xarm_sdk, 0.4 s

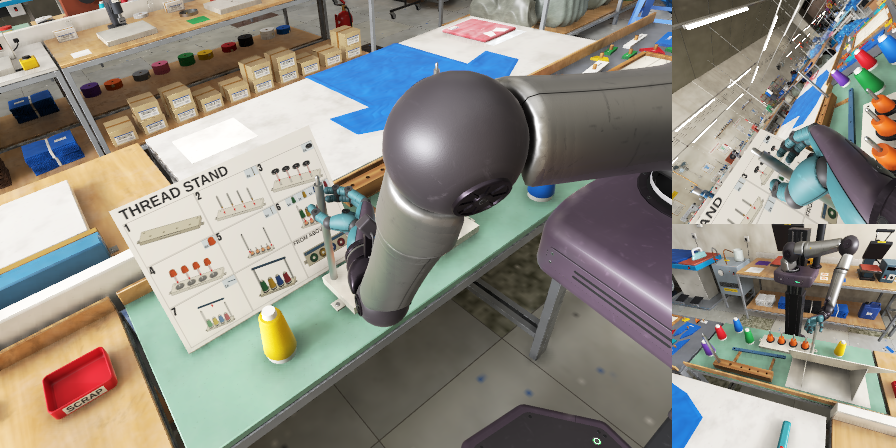R 475 309 222, 92 40 1, 40 -92 0, 32, tips 15 23 124, 24 70 125, 4 71 125, -10 40 63, -22 39 56. Base. Camera -110 528 690, 71 -29 -64, -46 -88 -11
arm.set_servo_cartesian([474.6, 308.7, 222.2, 18.0, -89.4, -174.6])
arm.set_gripper_position(286)
arm.move_thumb(15.0, 23.4, 124.3)
arm.move_index(23.6, 70.3, 125.2)
arm.move_middle(3.6, 71.1, 125.4)
arm.move_ring(-9.7, 40.1, 63.3)
arm.move_little(-21.7, 39.2, 55.7)
base.move(0.0, 0.0, 0.0)

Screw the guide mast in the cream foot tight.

arm.set_servo_cartesian([474.5, 306.7, 221.9, 74.5, -89.5, -206.9])
arm.move_thumb(14.4, 22.7, 124.1)
arm.move_middle(6.0, 70.2, 125.4)
arm.move_ring(-9.7, 40.2, 65.3)
arm.move_little(-21.1, 39.0, 58.7)
base.move(-0.1, 0.1, 0.0)
